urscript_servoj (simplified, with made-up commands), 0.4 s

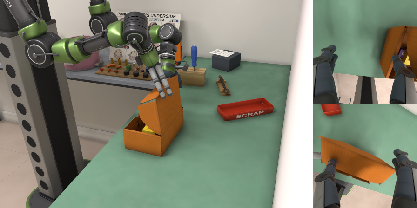R joints -14 16 94 38 -104 70, 583 -30 223, 37 10 -92, 58 -80 14, 126, tips 0 -78 144, 12 74 147, -12 74 146. L joints -2 3 92 36 -84 98, 512 152 99, 9 6 -99, 15 -99 -5, 126, tips 0 76 145, 12 -74 146, -12 -74 147. Torso joints 763. Base. Camera 1090 -875 696, -47 74 -48, 86 51 -5
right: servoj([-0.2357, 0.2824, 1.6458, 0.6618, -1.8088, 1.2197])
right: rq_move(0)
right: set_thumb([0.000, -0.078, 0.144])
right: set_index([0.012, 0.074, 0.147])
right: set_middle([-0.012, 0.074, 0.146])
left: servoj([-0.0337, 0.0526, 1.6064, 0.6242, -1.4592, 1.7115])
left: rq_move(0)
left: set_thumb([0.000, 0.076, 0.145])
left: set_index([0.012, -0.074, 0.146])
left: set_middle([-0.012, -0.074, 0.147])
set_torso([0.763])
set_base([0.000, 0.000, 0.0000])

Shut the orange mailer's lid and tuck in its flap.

right: servoj([-0.1967, 0.3727, 1.4893, 0.7718, -1.8802, 1.3321])
right: set_thumb([0.000, -0.074, 0.146])
right: set_middle([-0.012, 0.073, 0.147])
left: servoj([-0.0516, 0.0560, 1.5888, 0.5816, -1.4505, 1.7261])
left: rq_move(19)
left: set_thumb([0.000, 0.068, 0.148])
set_base([0.000, 0.000, -0.0001])
